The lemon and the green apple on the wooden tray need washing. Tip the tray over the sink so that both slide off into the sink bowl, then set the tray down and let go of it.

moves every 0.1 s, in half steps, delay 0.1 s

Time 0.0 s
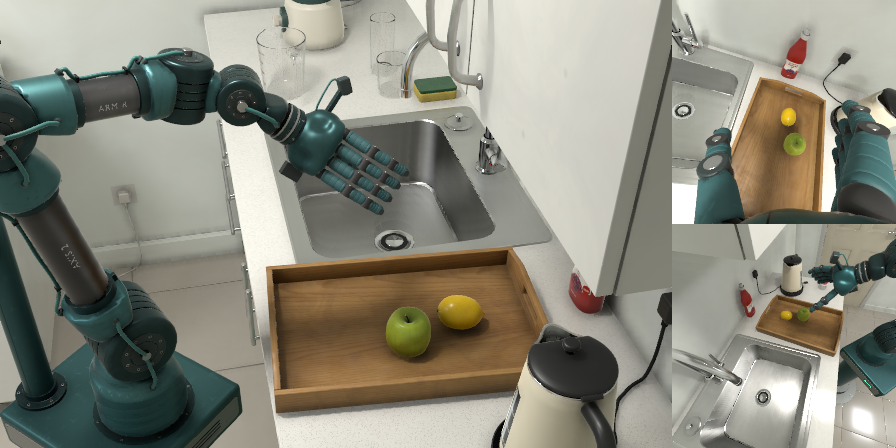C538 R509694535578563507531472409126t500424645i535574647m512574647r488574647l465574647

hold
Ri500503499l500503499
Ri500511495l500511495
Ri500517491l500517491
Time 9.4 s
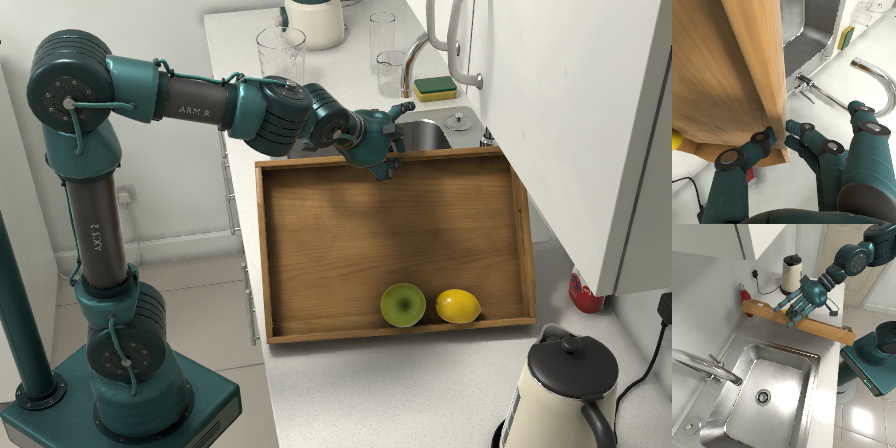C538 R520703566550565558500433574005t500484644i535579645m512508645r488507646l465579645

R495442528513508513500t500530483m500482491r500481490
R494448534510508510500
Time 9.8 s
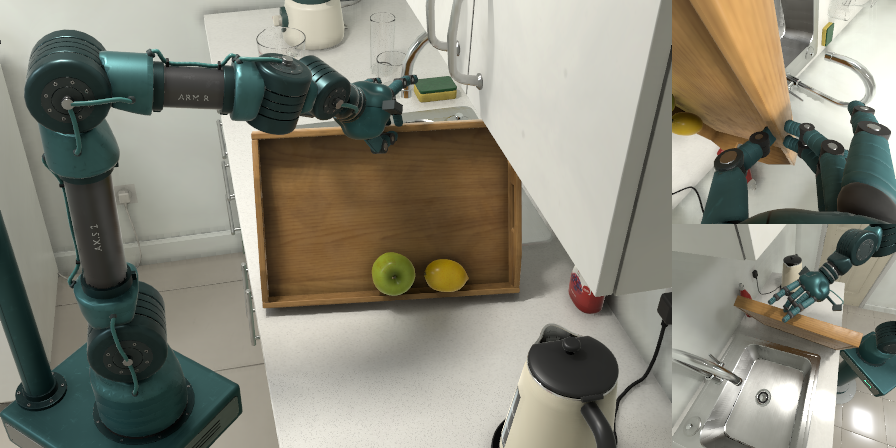C538 R519693572547563561509428568006t500482645i535579645m512507645r488505645l465579645

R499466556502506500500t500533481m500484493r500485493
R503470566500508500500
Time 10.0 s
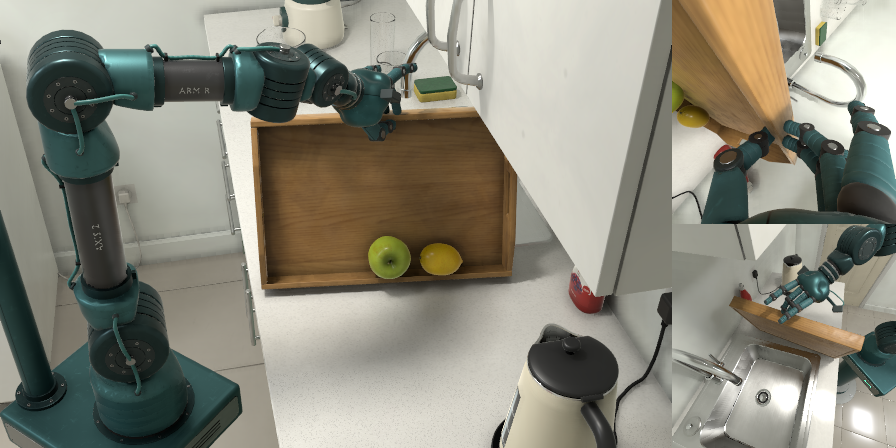C538 R519689578548562562511426566006t500481646i535579645m512507644r488504645l465579645

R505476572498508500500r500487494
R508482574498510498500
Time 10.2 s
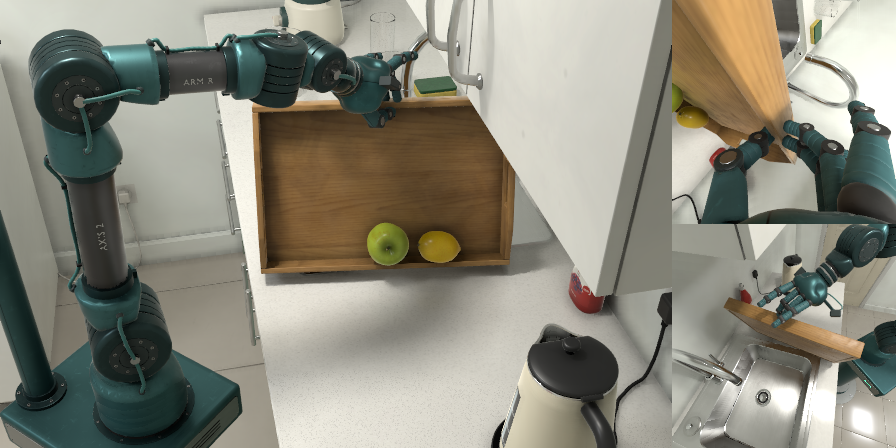C538 R520687584550562561513425565006t500481646i535579645m512506644r488505645l465579645

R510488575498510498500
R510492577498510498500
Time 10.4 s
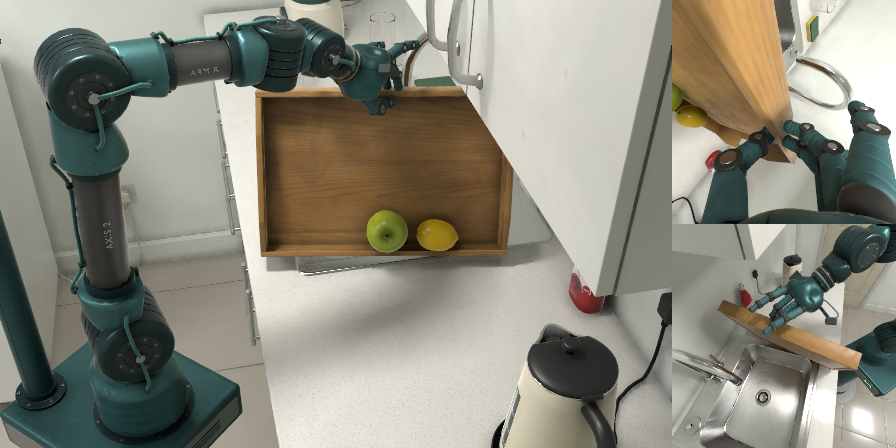C538 R521686592552562559515425565006t500481646i535579645m512507645r488504645l465579645

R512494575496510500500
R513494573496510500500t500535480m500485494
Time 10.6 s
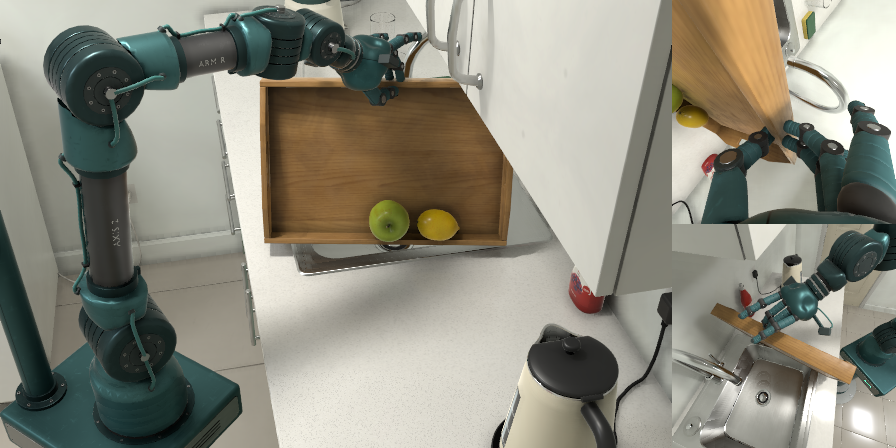C538 R522686600554561557517425564006t500481646i535579645m512506645r488504645l465579645

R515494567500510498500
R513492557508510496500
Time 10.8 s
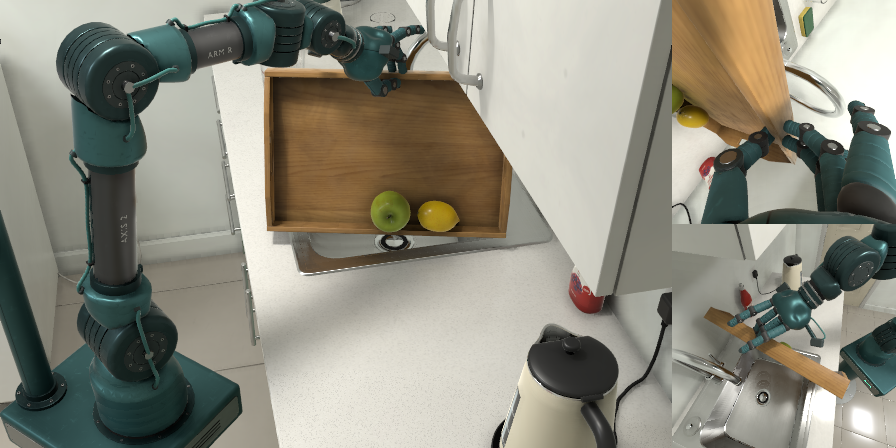C538 R523686607556562555519425564006t500481646i535579645m512507645r488505645l465579645

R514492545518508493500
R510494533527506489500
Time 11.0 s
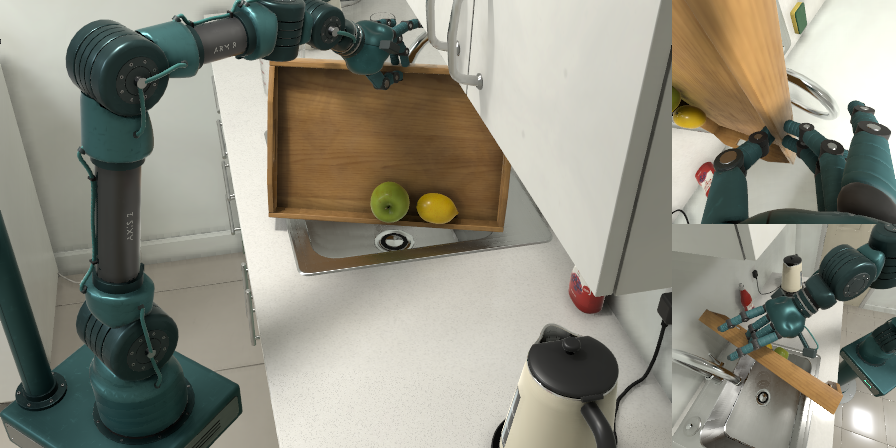C538 R525686613559558556520422559006t500481646i535579645m512507645r488504645l465579645

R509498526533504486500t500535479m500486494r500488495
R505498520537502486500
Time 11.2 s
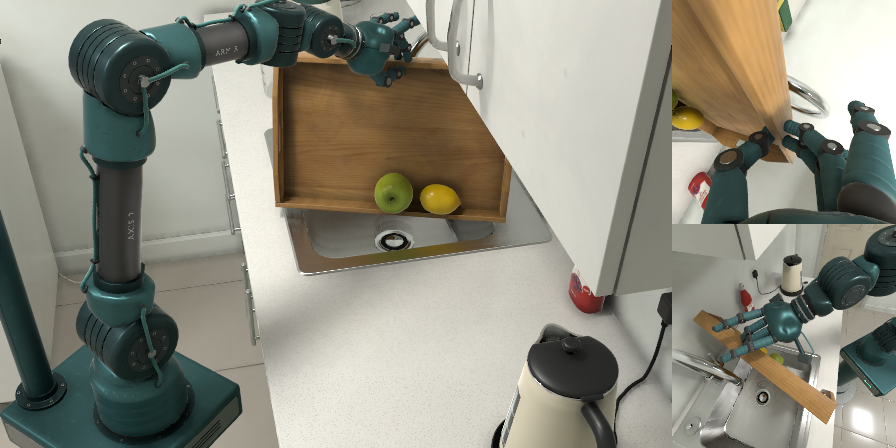C538 R526685616562549561518415550006t500481646i535579645m512506645r488504645l465579645

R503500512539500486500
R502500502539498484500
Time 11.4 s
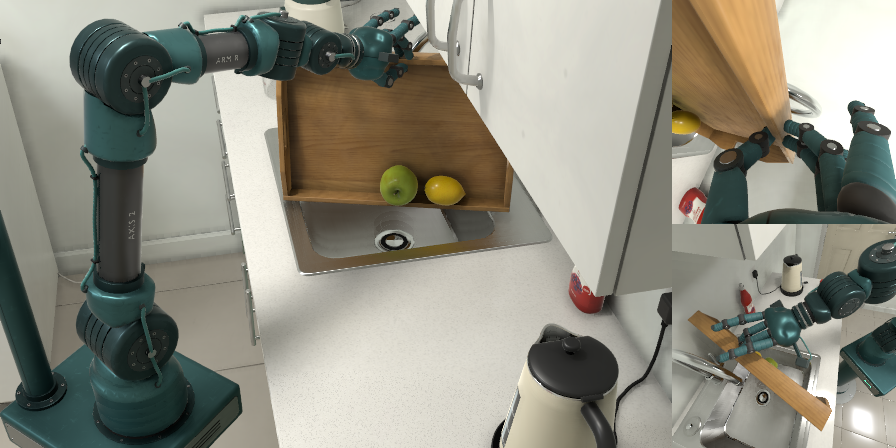C538 R527686619565538566514409538006t500482645i535579645m512506645r488505645l465579645

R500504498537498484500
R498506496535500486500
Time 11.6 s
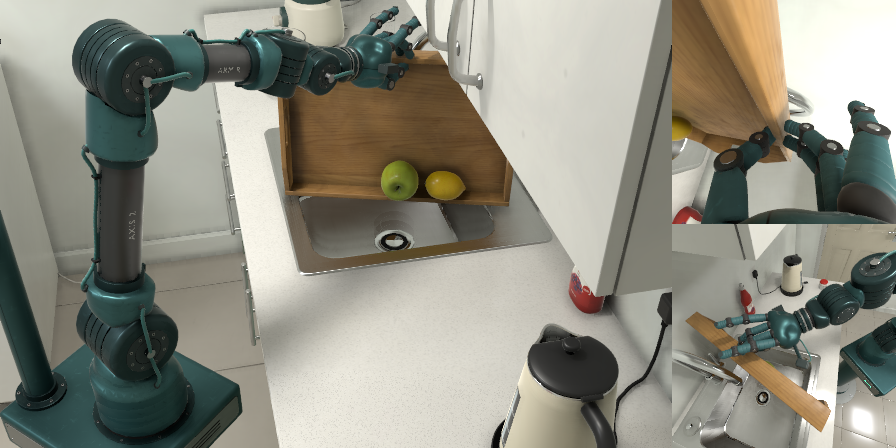C538 R527686619566525571509404526005t500483645i535579645m512507645r488506646l465579645

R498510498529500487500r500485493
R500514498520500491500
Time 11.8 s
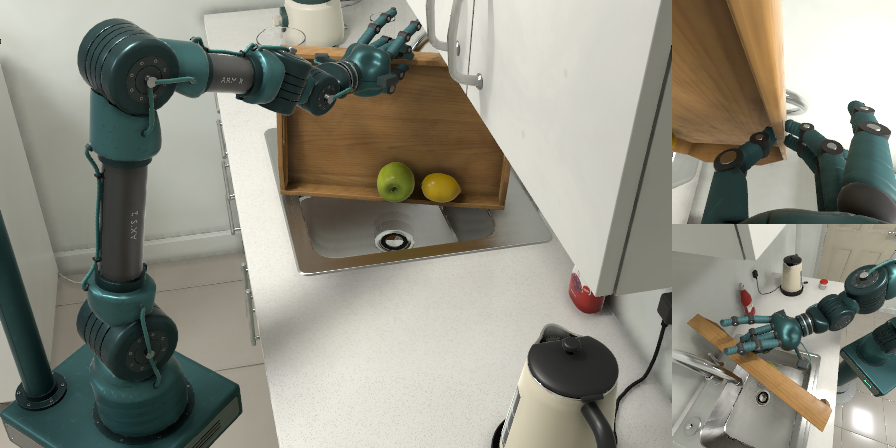C538 R527687619567514573505401514005t500484644i535579645m512507646r488507646l465579645

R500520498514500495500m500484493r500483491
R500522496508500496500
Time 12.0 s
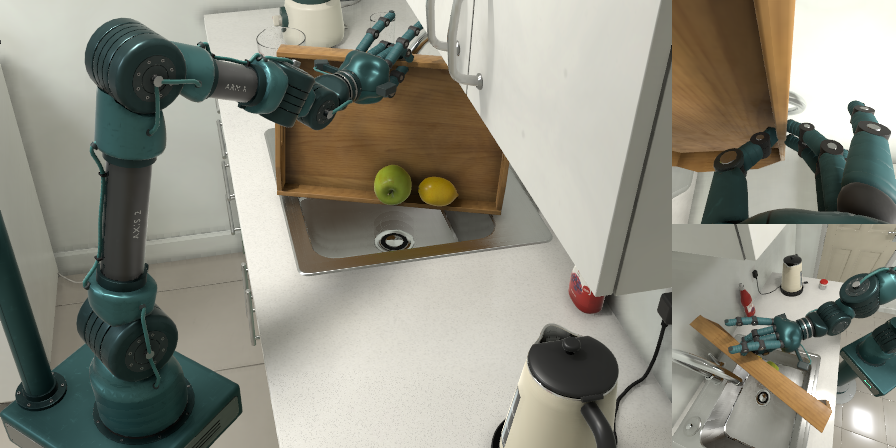C538 R527689619567507574502400508005t500485644i535579645m512508646r488508647l465579645

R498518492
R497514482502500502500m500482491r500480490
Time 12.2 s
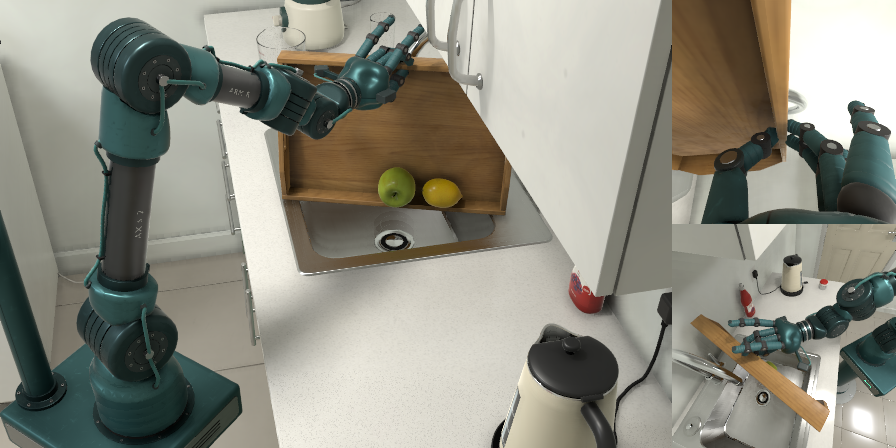C538 R527690618567504574500400505004t500486643i535579645m512509647r488509647l465579645

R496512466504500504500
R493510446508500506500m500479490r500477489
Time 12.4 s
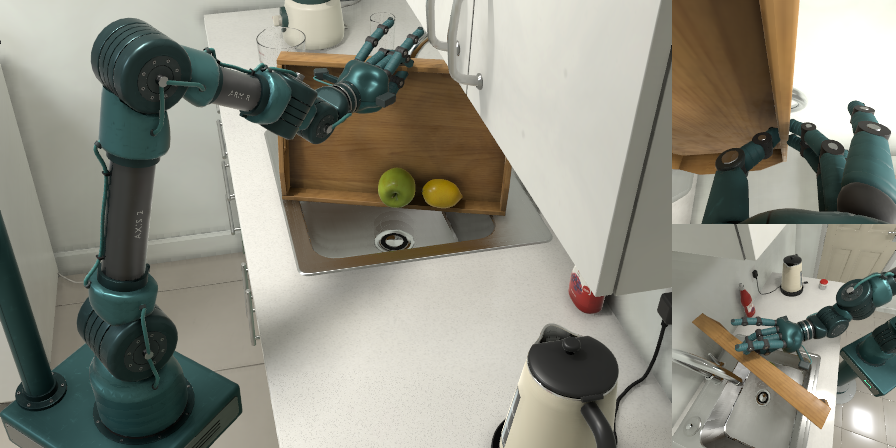C538 R526691616567503574500400504004t500488643i535579645m512510647r488511647l465579645

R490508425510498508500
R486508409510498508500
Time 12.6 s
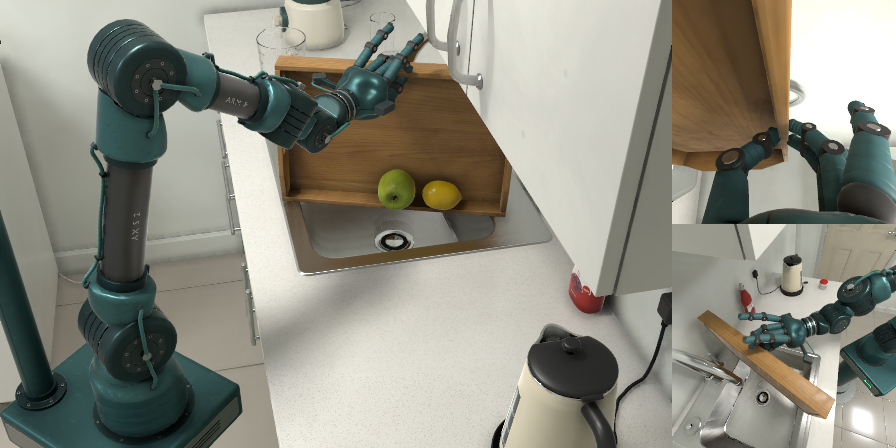C538 R526691610567501574502400500004t500488643i535579645m512510647r488510647l465579645

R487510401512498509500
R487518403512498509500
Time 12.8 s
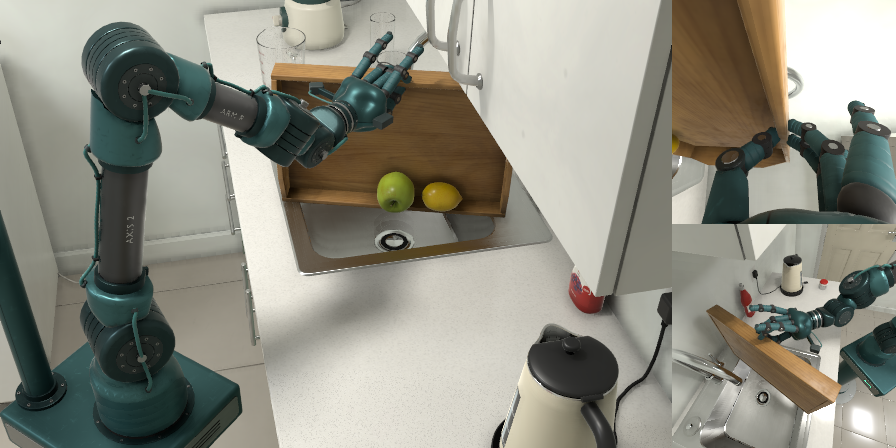C538 R524691601567500575504400496005t500487643i535579645m512510647r488510647l465579645

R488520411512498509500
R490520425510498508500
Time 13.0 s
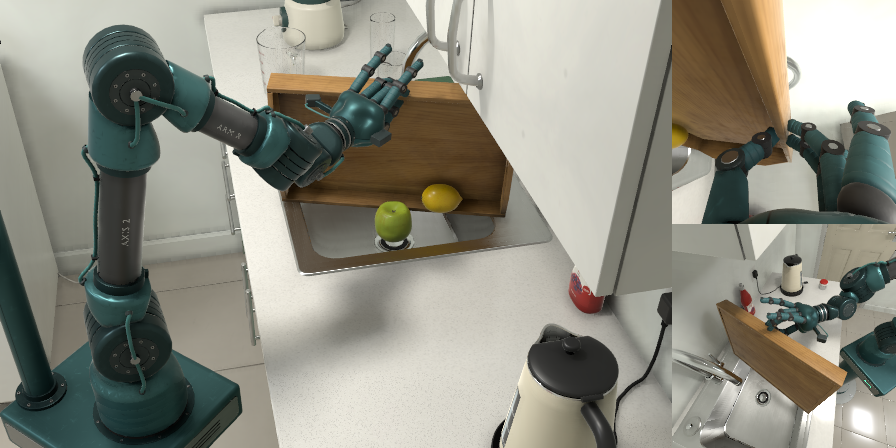C538 R523693591566498575507401491005t500486644i535579645m512510647r488509647l465579645

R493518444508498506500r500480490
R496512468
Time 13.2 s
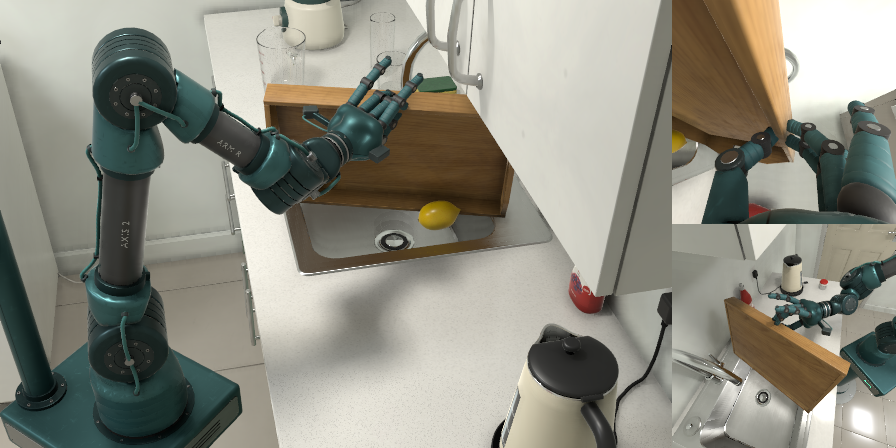C538 R522694584566496575509401487005t500485644i535579645m512509646r488508646l465579645

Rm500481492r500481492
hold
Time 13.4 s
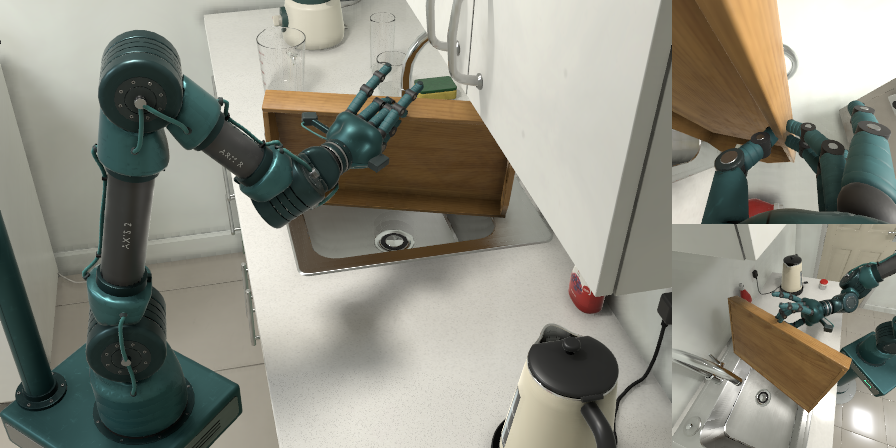C538 R522695582566495575509401486005t500485644i535579645m512509646r488508646l465579645

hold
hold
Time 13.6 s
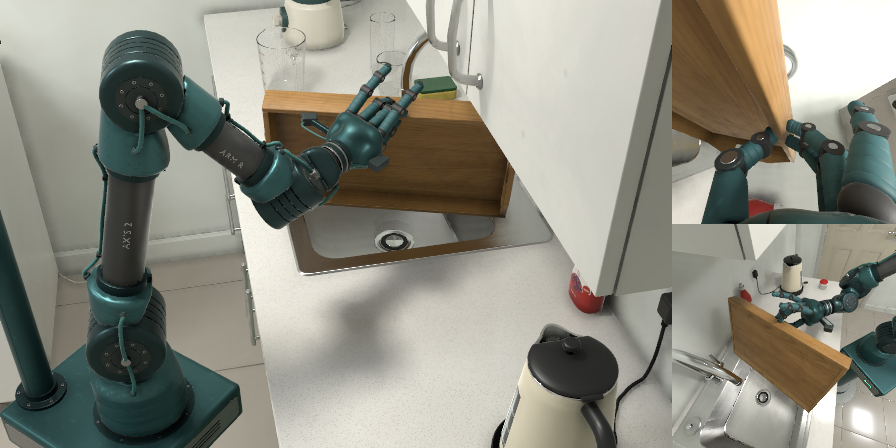C538 R522695582566495575509401486005t500485644i535579645m512509646r488508646l465579645

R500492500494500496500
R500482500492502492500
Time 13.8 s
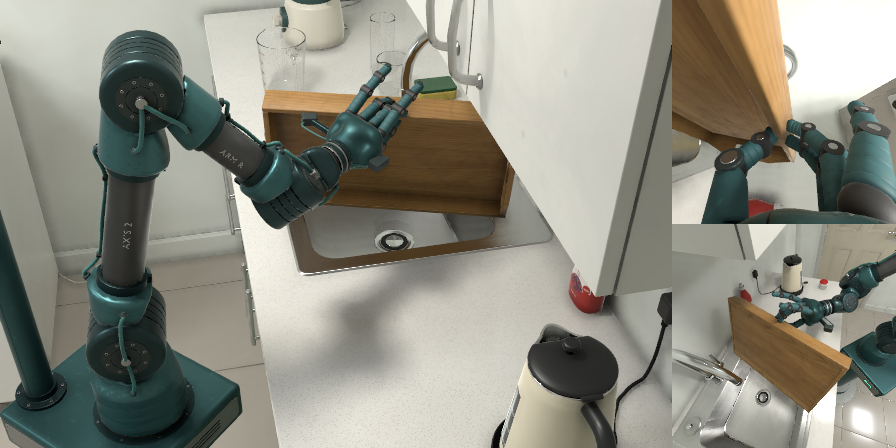C538 R522695582566496575509401486005t500485644i535579645m512509646r488508646l465579645

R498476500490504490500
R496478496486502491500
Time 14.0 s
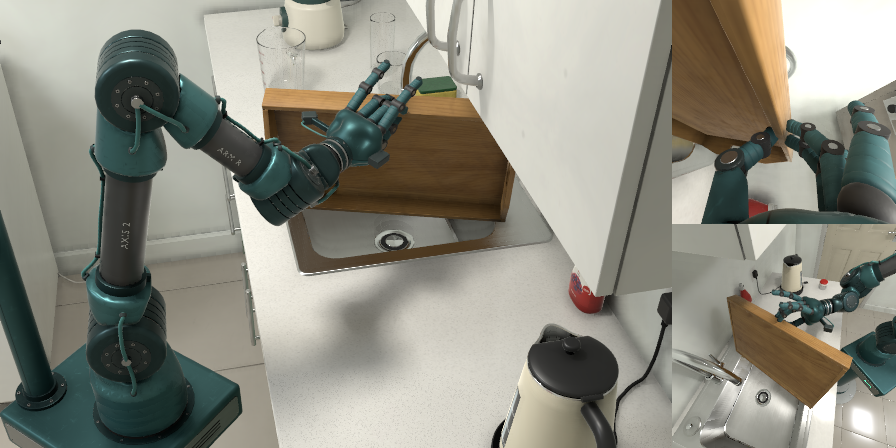C538 R522693582566495575505401488005t500485644i535579645m512509646r488508646l465579645

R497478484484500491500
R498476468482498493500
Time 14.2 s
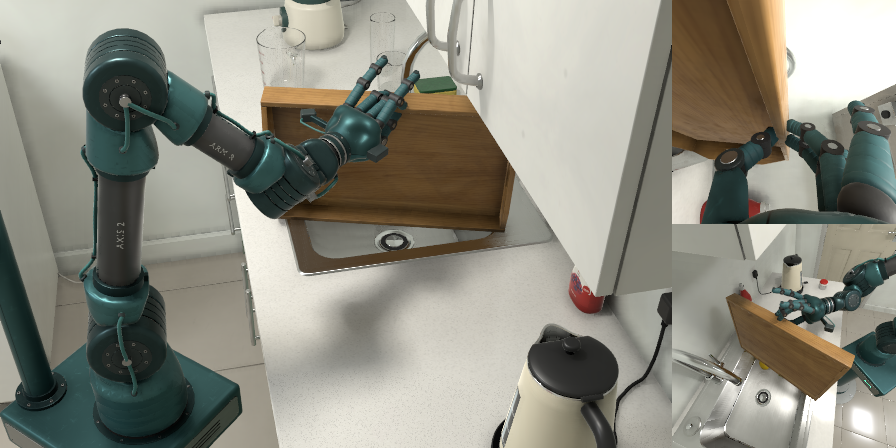C538 R521691581566496575502400493005t500485644i535579645m512509646r488508647l465579645

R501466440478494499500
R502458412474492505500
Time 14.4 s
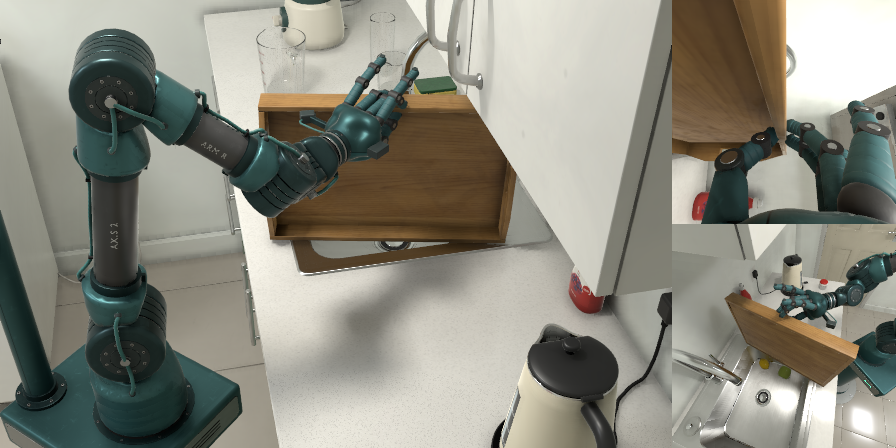C538 R521689578565500576500400499004t500486644i535579645m512508646r488509647l465579645

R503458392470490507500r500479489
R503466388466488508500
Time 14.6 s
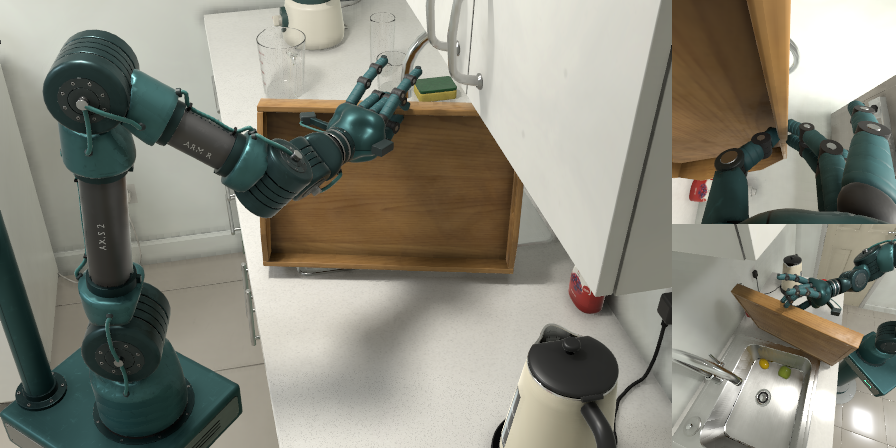C538 R522686568563508577502400509004t500486643i535579645m512508647r488510648l465579645

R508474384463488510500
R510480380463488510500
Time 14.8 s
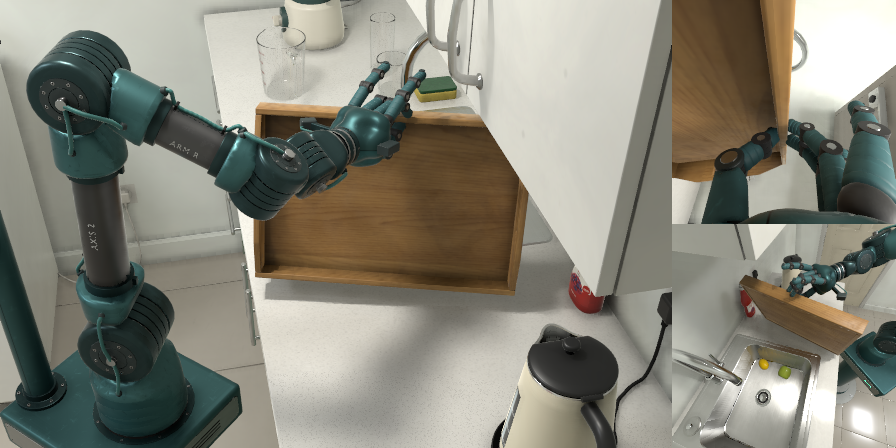C538 R522683557559520578504402522004t500486643i535579645m512509647r488509647l465579645

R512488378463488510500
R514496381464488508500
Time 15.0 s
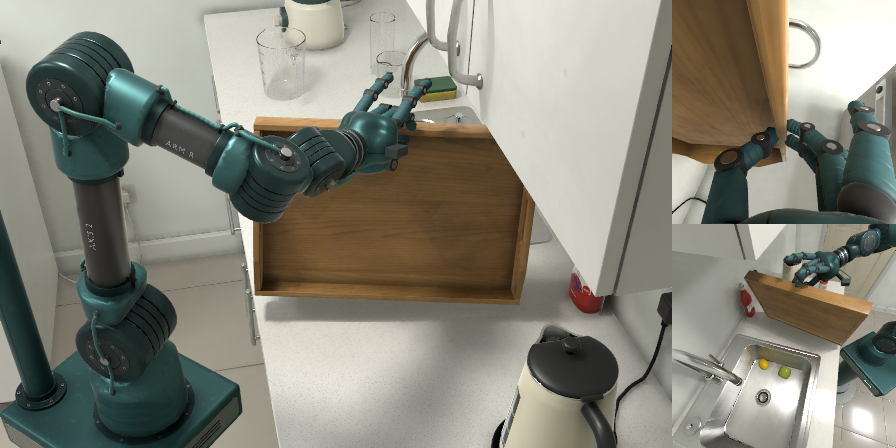C538 R523682544555531577506406534005t500485644i535579645m512509647r488508647l465579645

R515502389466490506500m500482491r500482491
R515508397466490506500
